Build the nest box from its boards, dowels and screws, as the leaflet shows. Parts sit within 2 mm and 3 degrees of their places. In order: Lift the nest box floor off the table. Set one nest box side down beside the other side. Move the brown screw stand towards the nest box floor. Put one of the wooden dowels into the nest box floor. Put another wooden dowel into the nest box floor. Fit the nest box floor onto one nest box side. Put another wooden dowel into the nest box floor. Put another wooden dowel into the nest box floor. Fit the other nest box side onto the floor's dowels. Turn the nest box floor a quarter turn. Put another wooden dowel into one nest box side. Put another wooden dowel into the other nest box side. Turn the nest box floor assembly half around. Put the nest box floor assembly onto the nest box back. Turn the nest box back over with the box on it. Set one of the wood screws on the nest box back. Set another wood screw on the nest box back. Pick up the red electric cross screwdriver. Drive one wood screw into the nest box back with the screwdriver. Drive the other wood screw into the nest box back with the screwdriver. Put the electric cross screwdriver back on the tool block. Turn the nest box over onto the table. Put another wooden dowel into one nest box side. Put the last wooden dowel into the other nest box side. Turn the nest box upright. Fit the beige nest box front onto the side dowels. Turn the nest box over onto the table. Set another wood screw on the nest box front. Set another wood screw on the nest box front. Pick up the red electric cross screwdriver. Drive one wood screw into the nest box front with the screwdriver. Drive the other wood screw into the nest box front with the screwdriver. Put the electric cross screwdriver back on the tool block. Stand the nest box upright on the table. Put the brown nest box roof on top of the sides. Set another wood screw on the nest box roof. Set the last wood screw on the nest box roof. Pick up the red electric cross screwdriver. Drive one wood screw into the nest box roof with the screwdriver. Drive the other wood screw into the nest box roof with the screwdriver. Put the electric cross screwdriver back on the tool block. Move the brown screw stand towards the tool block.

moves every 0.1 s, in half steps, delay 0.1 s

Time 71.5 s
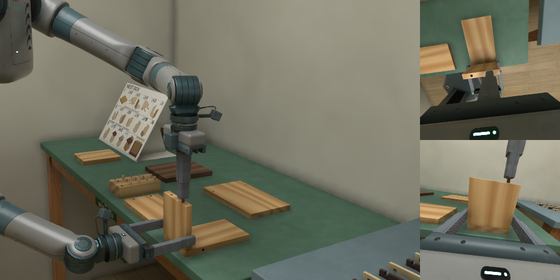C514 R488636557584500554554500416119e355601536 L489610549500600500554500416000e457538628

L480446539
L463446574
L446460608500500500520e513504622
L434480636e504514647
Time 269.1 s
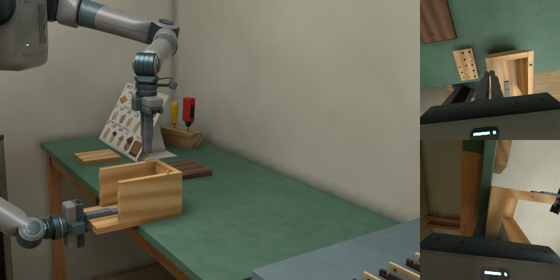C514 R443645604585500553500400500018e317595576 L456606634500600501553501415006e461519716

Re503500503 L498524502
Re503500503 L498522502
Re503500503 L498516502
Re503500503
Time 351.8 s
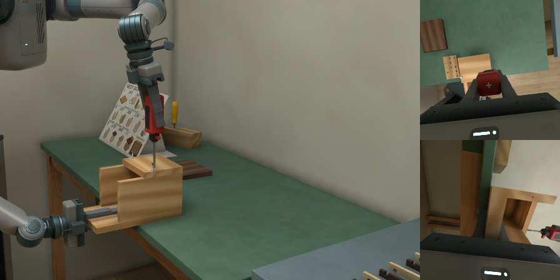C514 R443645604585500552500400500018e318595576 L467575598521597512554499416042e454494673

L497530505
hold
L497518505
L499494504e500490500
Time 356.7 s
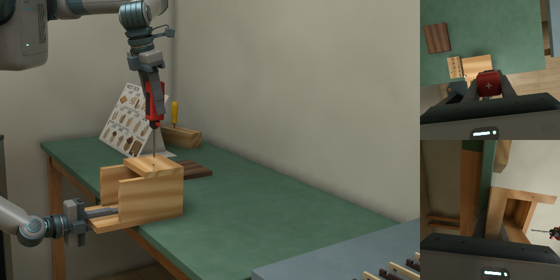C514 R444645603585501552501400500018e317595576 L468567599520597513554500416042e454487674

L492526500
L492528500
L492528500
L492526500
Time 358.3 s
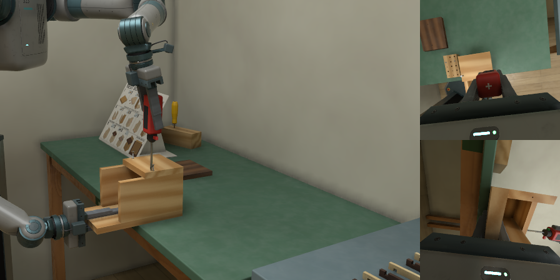C514 R444645604585500553500400500018e318595576 L466577597519597513554501416042e454494672

hold
hold
L501518504
L501522504
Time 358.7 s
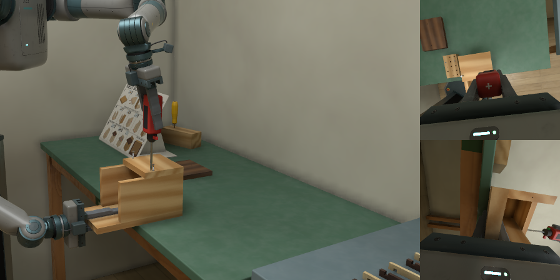C514 R444645604585500552500400499018e318595576 L466577598519597513554501416042e454494673

L500524502
hold
L500526502
hold
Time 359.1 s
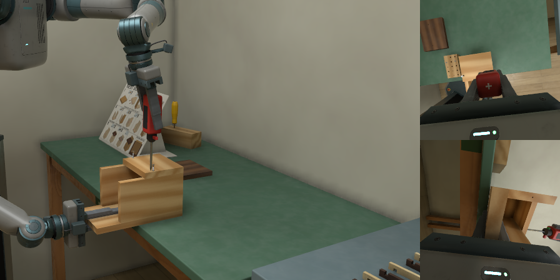C514 R443645604585500552501400499018e318595576 L466577598519597514554501416042e453494672

hold
L502526502
hold
hold
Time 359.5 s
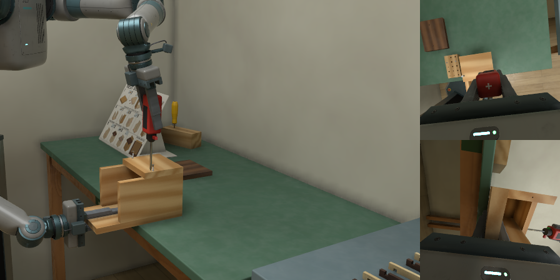C514 R443645604585500552501400499018e318595576 L466577598519597514554502416042e453494672

hold
hold
hold
hold
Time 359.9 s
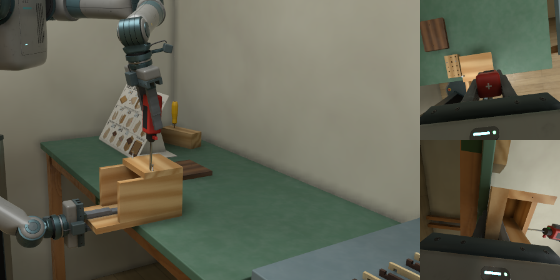C514 R443645604585500552501400499018e318595576 L466577598519597514554502416042e453494672

hold
L502508502
L502492502
L502474502
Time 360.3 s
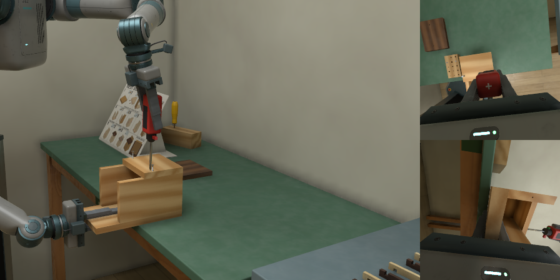C514 R443645603585500552501400499018e318595576 L466577598519597514554502416042e453494672

L500456502
L498440502
L495438505
L495456503
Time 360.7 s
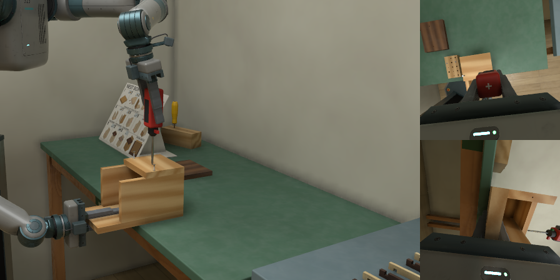C514 R444645603585501552501400500018e317595576 L467570598520597513554500416042e454490674

hold
hold
hold
hold
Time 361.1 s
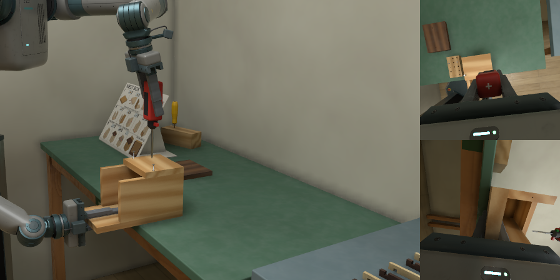C514 R444645604585501552501400500018e317595576 L467567598520597513554500416042e454489674

hold
L497506505e499502494
L497518507e499506496
L499526506
L499530506500500498500
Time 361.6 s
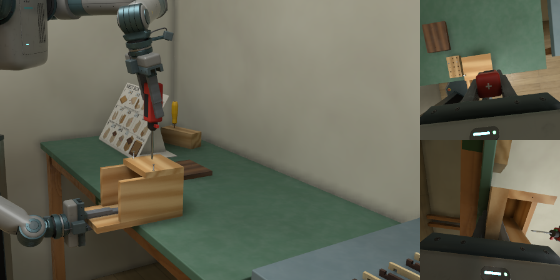C514 R444645604585501552501400500018e317595576 L467570598520597513554500416042e454489674

L499528506
L499528506
L499526506
L499532506
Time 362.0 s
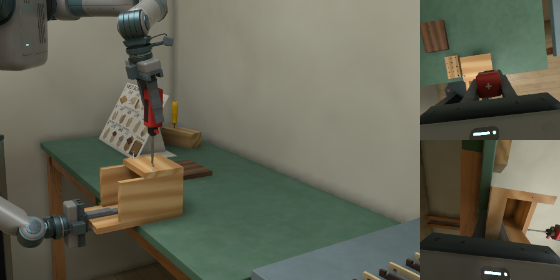C514 R444645604586500552500400500018e318595576 L467572598521597512554499416042e454491674

L499538506
L501544506
L501552506
L503558505502500498500
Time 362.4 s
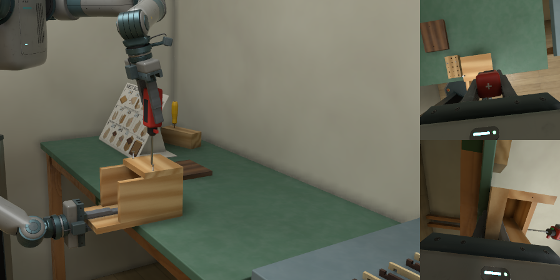C514 R443645604586500552500400500018e318595577 L466572598520597512554500416042e454491673

hold
hold
hold
hold
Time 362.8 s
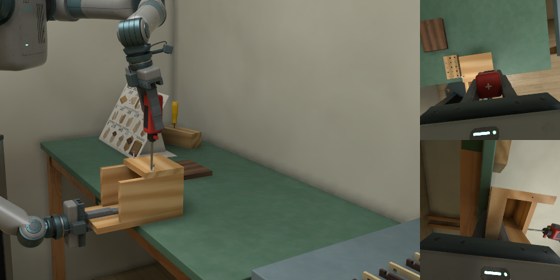C514 R444645604585500552501400499018e318595576 L467577599519597514554501416042e454495673

hold
hold
hold
hold
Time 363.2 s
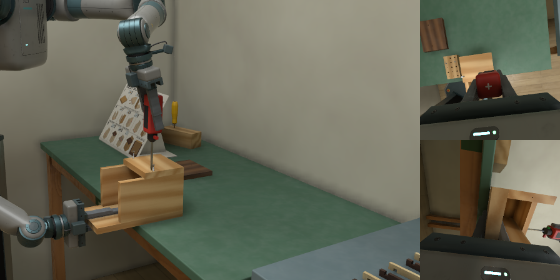C514 R444645604586500552501400499018e318595576 L467577599520597513554501416042e454495673

L501522504
L501524504
R498494502 L501526504
hold
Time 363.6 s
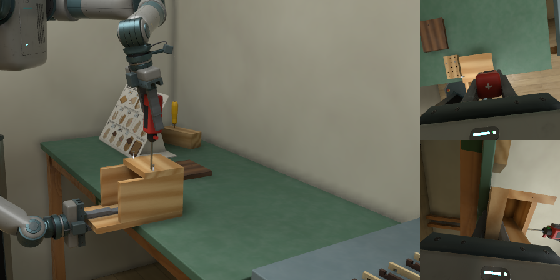C514 R444645604586500552501400499018e318595576 L466577599520597513554501416042e454495673

hold
L503526503
hold
hold
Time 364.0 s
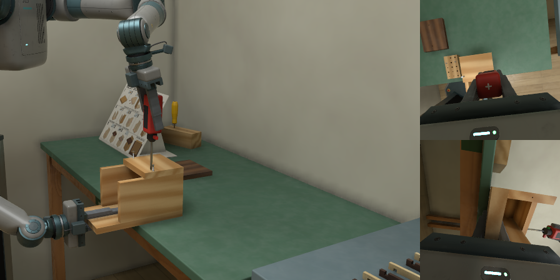C514 R443645604586500552501400499018e318595576 L466577599520597514554501416042e454495673

hold
hold
hold
hold
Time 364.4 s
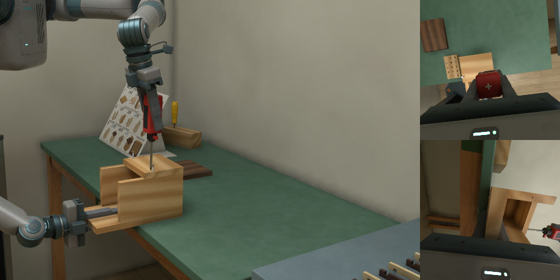C514 R443645604586500552500400499018e318595576 L466577599520597514554501416042e454495673

hold
L503510503
L503492503
L503476503
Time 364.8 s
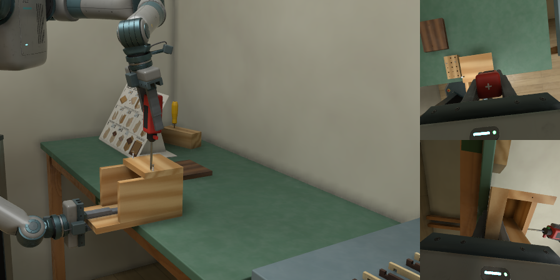C514 R443645604585500552501400499018e318595576 L466577599520597514554501416042e454495673

L503458503
L498442500e500462500
L496438501e500462500
L496452501e498468500
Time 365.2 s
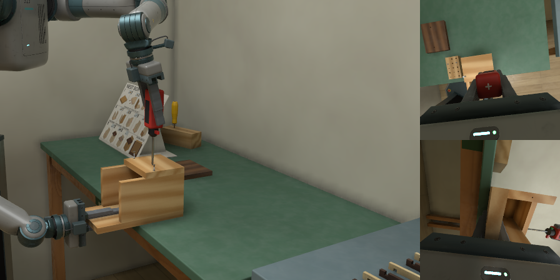C514 R444645604585501552501400500018e317595576 L467571599521597513554500416042e454490674

Re504502501
hold
hold
L497496503
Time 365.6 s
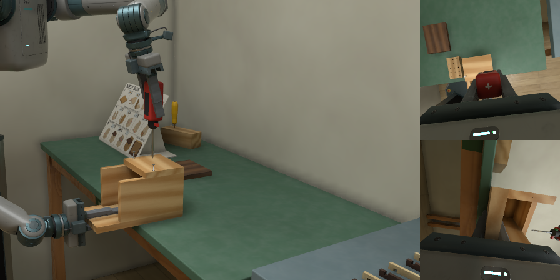C514 R444645604586501552501400500018e317595576 L467568599521597513554500416042e454488674

hold
hold
L498506502
L500516500
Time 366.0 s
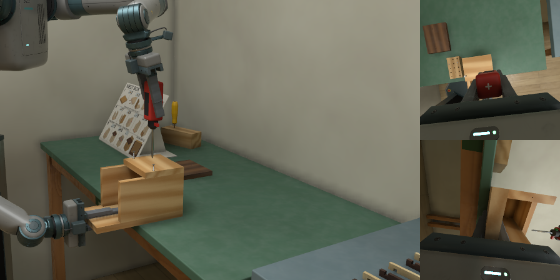C514 R444645604585501552501400500018e317595576 L467568599521597513554500416042e454488674

L500526498
L499528496
L499528496502500500500
L500526498
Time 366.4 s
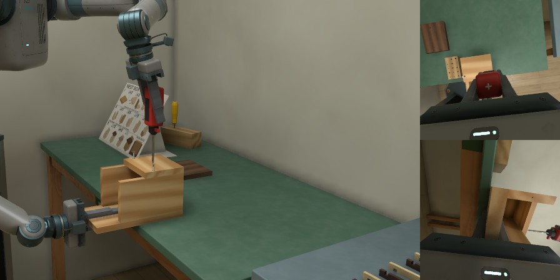C514 R444645604585501552501400500018e317595576 L468573598521597513554500416042e454490673

L498528500
L498532502
L498538502
L501546504
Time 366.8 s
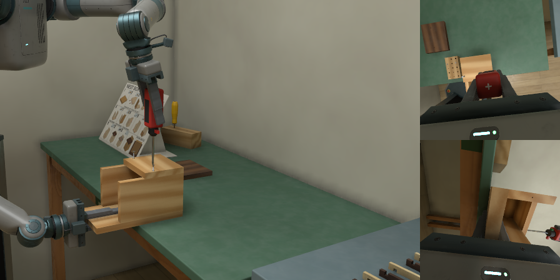C514 R444645604586500552500400499018e318595577 L467573597521597514554501416042e453491671

L501552504
L503558503498500498500
hold
L502558502
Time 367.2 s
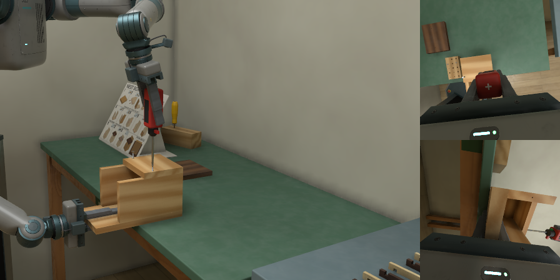C514 R443645604586500551501400500018e318595577 L467574598522596515554501416042e453493670

hold
hold
hold
hold
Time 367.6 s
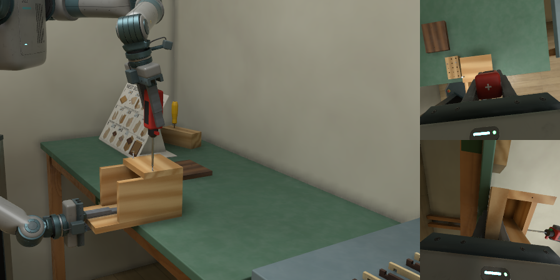C514 R443645604586500551501400499018e317595577 L467575598521596515554501416042e452493670

L500546502
hold
hold
L502528502
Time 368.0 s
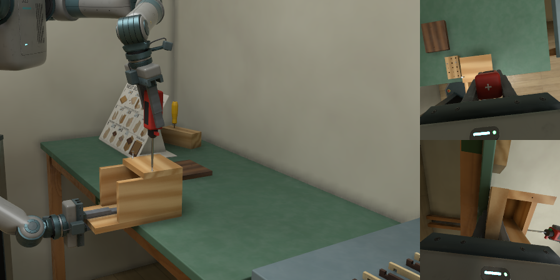C514 R443645604586500551501400499018e317595577 L467575598521596515555501416042e452493670

L502510502
L502494502
L502476502
L498460502
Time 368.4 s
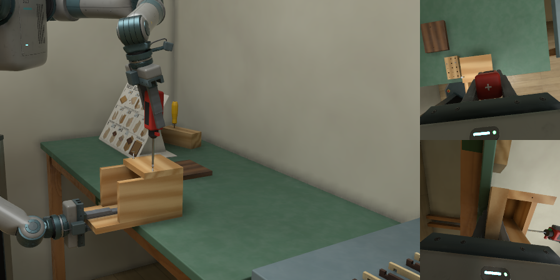C514 R444645603586500552500400500018e317595576 L468575597521597515554501416042e453493671

L495450503
L493458506
hold
hold
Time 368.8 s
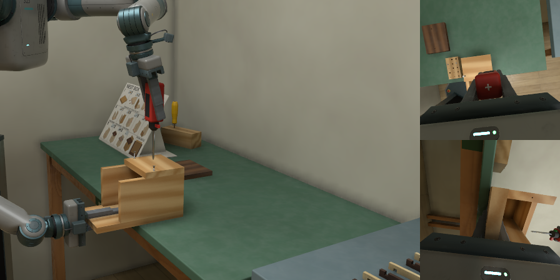C514 R444645604586501552501400500018e317595576 L468569598522597514554500416042e454489672

hold
hold
hold
L497506505
L497516505
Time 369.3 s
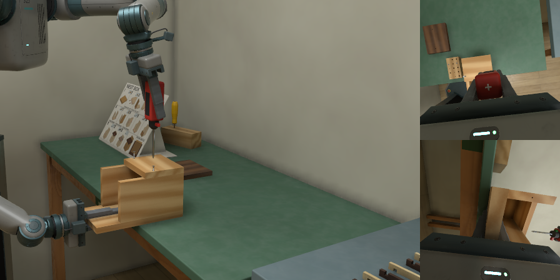C514 R444645604585501552501400500018e317595576 L468569598522597514554500416042e453489672

L497522507500500498500e500512498
L497524507e500512498
L497520507e500510498
L497516505e500512498
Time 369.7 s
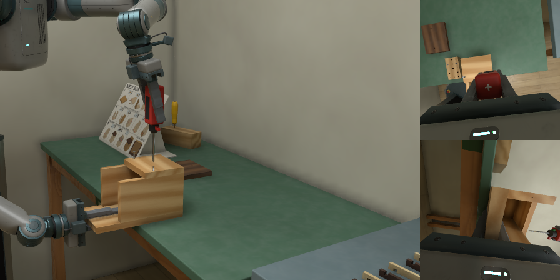C514 R444645604585501552501400500018e317595576 L468573598522596514554500416042e454491673

L497514503e499514494
L497514503e499514496
L497516503e499514494
L498518502e499512496
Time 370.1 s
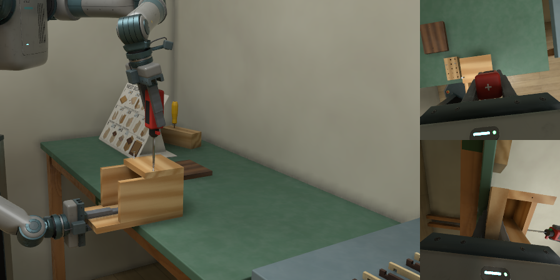C514 R444645604585500552500400500018e318594577 L468575598522597514554500416042e454493672

L499520504
hold
hold
hold
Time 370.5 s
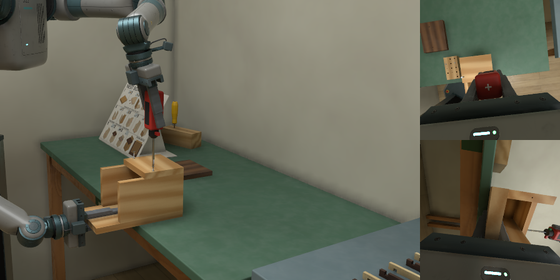C514 R444645604586500551500400500018e318595577 L468575598522597514554500416042e453493672

L499520504
L499524504
L498526502
hold
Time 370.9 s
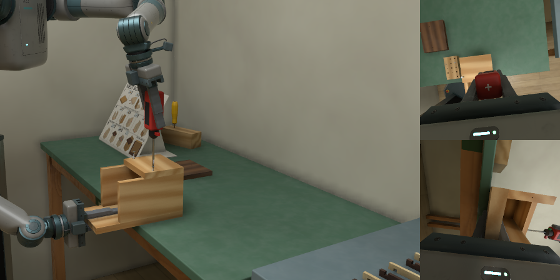C514 R444645604586500551500400499018e318595577 L467576598522597514555500416042e453493672

L501526504
L501526504
hold
L501526504
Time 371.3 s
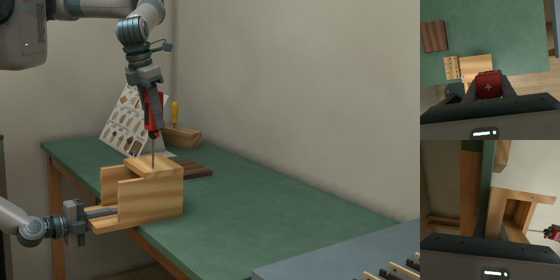C514 R443645604586500551500400499018e318595577 L467576598522597514555500416042e453494671

L501526504
hold
L501526506
L501526504
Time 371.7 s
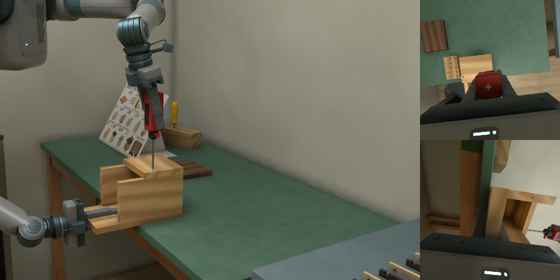C514 R443645604586500552501400499018e318595577 L467576598522597514555500416042e453494671

L501526504
L501526504
hold
L501526504
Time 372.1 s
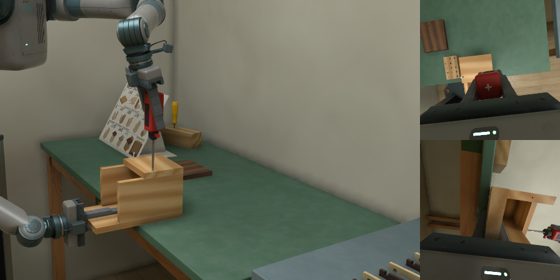C514 R443645604586500552500400499018e318595577 L467577598522597514555500416042e453494671

L501526504
L501528504
hold
hold
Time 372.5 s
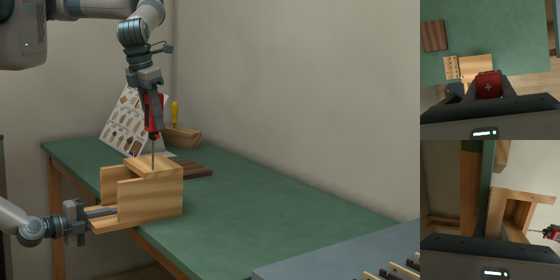C514 R443645604586500552501400499018e318595577 L467577598522597514555500416042e453494671

L501528504
hold
hold
L501528504
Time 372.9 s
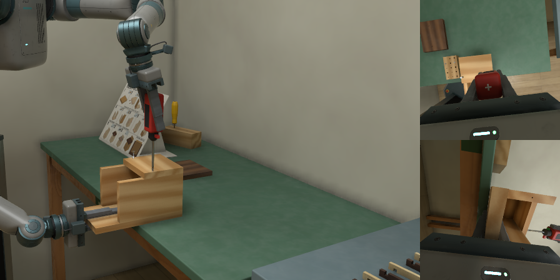C514 R443645604586500552501400499018e318595577 L467578598522597514555500416042e453495671

hold
L501528504
hold
L501528504
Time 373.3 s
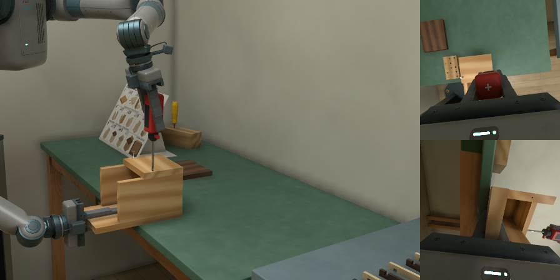C514 R443645604586500552500400499018e318595577 L467578598521597515555500417042e453495671

hold
hold
hold
hold
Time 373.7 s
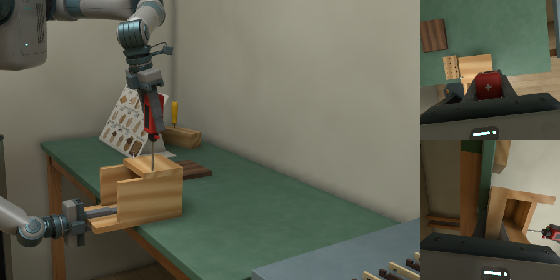C514 R443645604586500552500400500018e317595577 L467578598521597514555500416042e453495671

hold
hold
hold
hold
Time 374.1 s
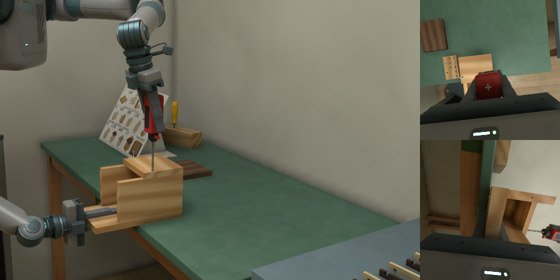C514 R443645604586500552501400499018e318595577 L467578598522597514555500417042e453495671

hold
hold
hold
hold
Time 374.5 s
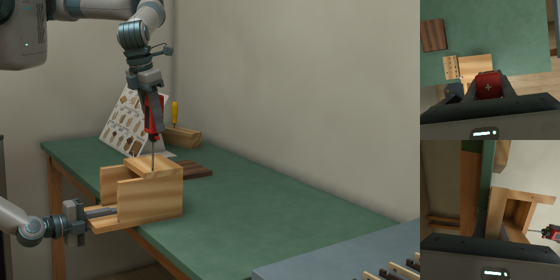C514 R443645604586500552500400499018e317595577 L467579598521597514555500417042e453495671

hold
hold
L501524504
hold
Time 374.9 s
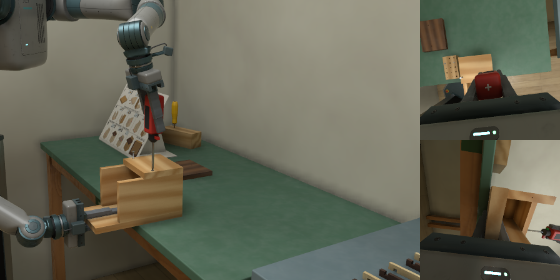C514 R443645604586500552501400499018e317595577 L468579598522597514555500417042e453495671

hold
hold
L501524504
hold
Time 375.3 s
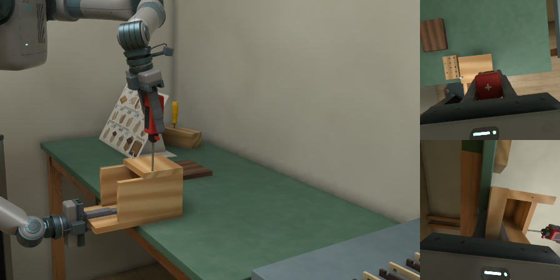C514 R443645604586500552501400499018e317595577 L468579598521597514555500417042e453495671

hold
L501526504
hold
hold
